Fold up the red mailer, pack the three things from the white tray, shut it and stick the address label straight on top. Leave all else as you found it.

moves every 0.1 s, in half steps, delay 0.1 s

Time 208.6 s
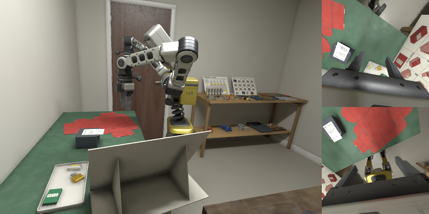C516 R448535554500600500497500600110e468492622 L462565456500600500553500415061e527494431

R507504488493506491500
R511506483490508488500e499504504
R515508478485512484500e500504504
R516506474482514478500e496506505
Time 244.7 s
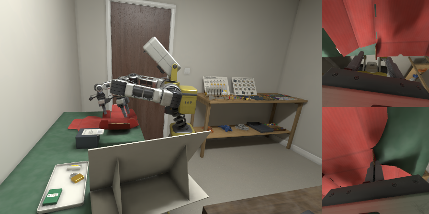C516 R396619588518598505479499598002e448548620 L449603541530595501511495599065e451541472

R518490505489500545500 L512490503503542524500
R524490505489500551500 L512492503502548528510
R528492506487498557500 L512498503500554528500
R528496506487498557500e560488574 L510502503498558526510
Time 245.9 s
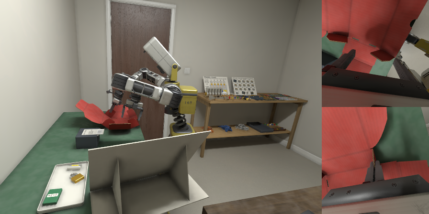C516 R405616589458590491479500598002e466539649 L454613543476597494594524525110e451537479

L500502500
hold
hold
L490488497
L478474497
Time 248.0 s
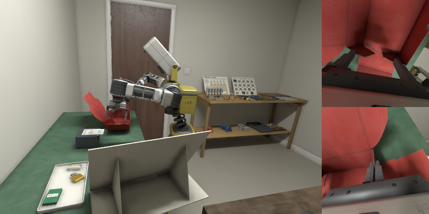C516 R409616590433573486479500598007e474549659 L430612538492600499597508522110e451543470

R498500500500500500500
R498500500500500500515
hold
R500498500500500500510 L508524498500500492494
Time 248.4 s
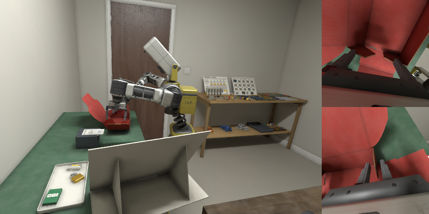C516 R409616590433572485479500598030e474549659 L429612538490600499597510522110e451543470

R522474507498500498500 L512526501
R547442517498500494509 L516528501498500494486
R546432533497496482500 L520528501
R529438544496492470500 L522530501
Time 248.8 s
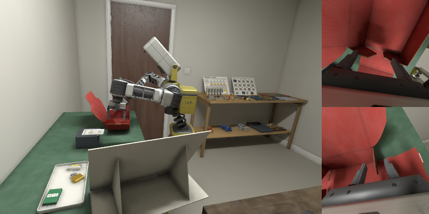C516 R414609592434574485479501598049e480547662 L429612538489599498597511522095e451542470

R517442553492490461509e555504525 L522530501500500492492
R508448565489490453500e539516520 L524532503500500492500
R501462576487490451506 L522530503500500492492
R487484585483492455500 L524532503501500490500
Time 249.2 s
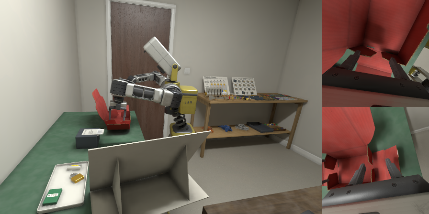C516 R419597604458588477474513596058e492547669 L431612538491600499597509522085e451543470

R474510595482496461504 L522530503501500488492
R466530596484500469500 L520532503501500488500
R467534580487502477500 L518528503501502490500
R481522543493502488500 L516528501
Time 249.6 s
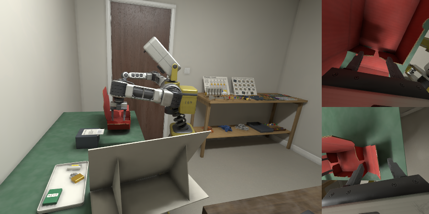C516 R415597624486592464477533592068e490548668 L433613539497600500597503522066e451544470

hold
R498500500
hold
L514528499498500498497
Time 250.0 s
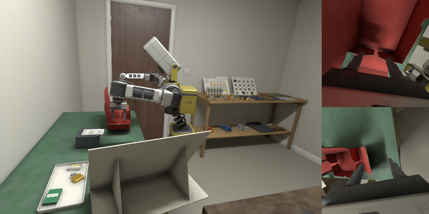C516 R412600629491591461480537591068e488549667 L434613539499600501598500522067e451544470

L512528499498502500500
L512528499498504500492
L510526499498506500500
hold
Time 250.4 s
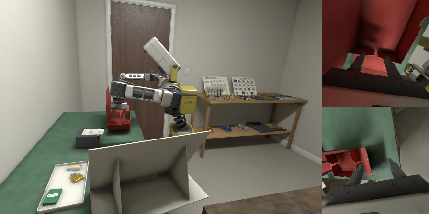C516 R412600629491592461480537591068e488549667 L434613539499600500598501521057e451545470

hold
R502530508496502500500
R503560514492504498500
R503572516492504498500
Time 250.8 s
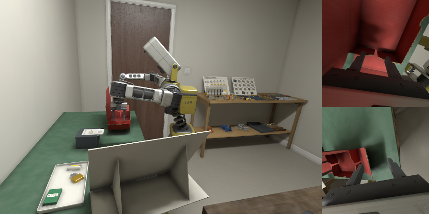C516 R413602630490591460480538591068e488550667 L434613539499600501598501520057e451545470

R503564510492504498500e500512500
R507538482486504497500
R509508452482502497500
R512496441480500497500
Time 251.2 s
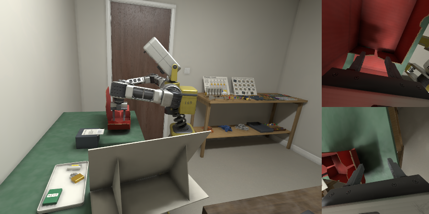C516 R414615630491588453484546588068e488553667 L434613539499600500598501520057e451545470

R512496439478500497500
R510498438476500495500
R510498436474500494497
R510500436474500496500
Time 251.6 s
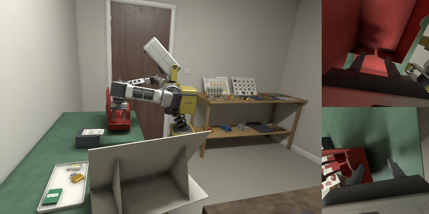C516 R416614617494579439486560579068e488555667 L434613539499600500598501520057e451545470

R512502437474498496495
R512502439480498497500e488504495
R512504441490500497500
R511504449510502503500
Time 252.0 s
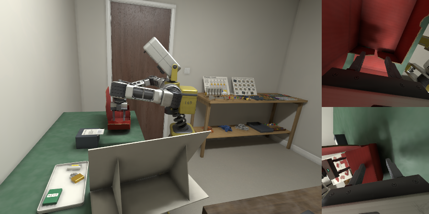C516 R419613603496566425488574566060e487557667 L434613539499600500598501519057e451545470

R508504460527504510500
R506504466535508516500
R506506468539512522495
R506508470538512528500
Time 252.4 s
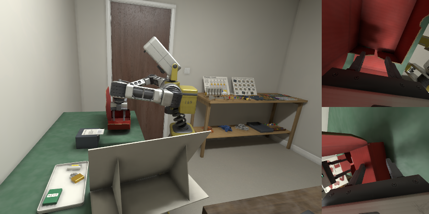C516 R421613594488576436486563577060e486554666 L434613539499600500598501519057e451545470

R504508472536512530500e483460487
R503512480536512532500
R501516490536510536500e477492487
R498522500534508534489e473516484
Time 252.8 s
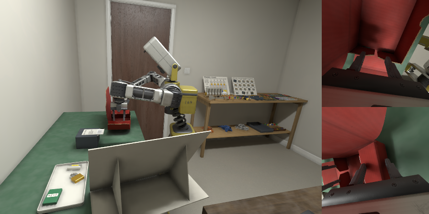C516 R422615588464585461483535592055e483547664 L434613539499600500598501519057e451545470

R496528506534504528500
R498534504531500518492
R496536506523500509500
R498538506516500503493
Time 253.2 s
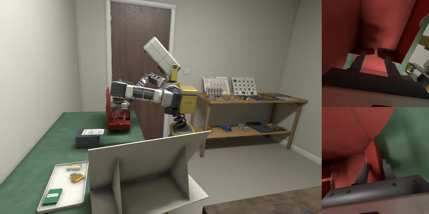C516 R422619589445582484482507598038e477549661 L434613539499600500598501519057e451545470

R495528514
R497520514502500498492
R495512518
R495510518500500498490
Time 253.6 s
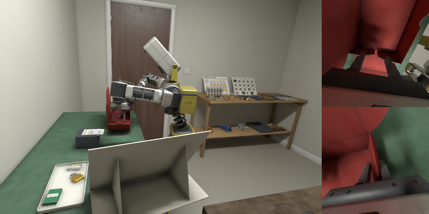C516 R421625590443582489482500598025e474551659 L434613539499600500598501519057e451545470

R495508518502502500492
hold
hold
R497506510500500500490
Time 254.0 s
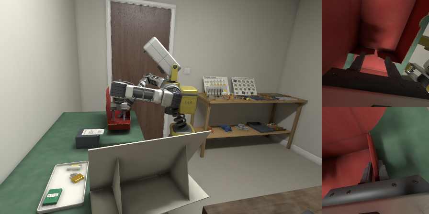C516 R421625591444582489482500598017e475552659 L434613539499600501598501519057e451545470

hold
R498506508
hold
R498506506
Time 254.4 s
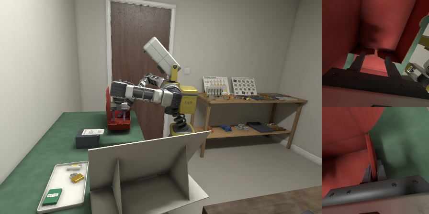C516 R421625592444582489481501598011e476552660 L434613539499600500598501519057e451545470

R498506506502502500497
R498510504502502500497
R498520504
R498530504
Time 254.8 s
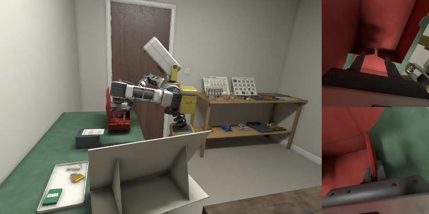C516 R421625592444582489482500598009e475552660 L434613539499600500598501519057e451545470

R498540504
R498544502
hold
hold
